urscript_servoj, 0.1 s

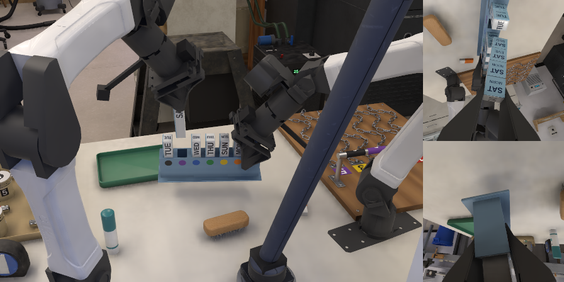R joints 41 -23 136 28 82 -29, 278 -107 92, 38 51 -77, -91 36 -21, 31. L joints 45 -7 85 68 69 -66, 284 44 260, 12 -62 -78, 86 -33 39, 24. Camera -449 303 619, 79 -35 -50, -41 -91 0
servoj([0.7174, -0.3976, 2.3718, 0.4857, 1.4346, -0.5031]) # right
rq_move(148) # right
servoj([0.7850, -0.1186, 1.4845, 1.1864, 1.2082, -1.1574]) # left
rq_move(173) # left

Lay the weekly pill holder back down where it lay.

servoj([0.6493, -0.3365, 2.3841, 0.4651, 1.3128, -0.4900]) # right
rq_move(182) # right
servoj([0.7244, -0.0655, 1.4536, 1.1950, 1.1855, -1.1599]) # left
rq_move(207) # left
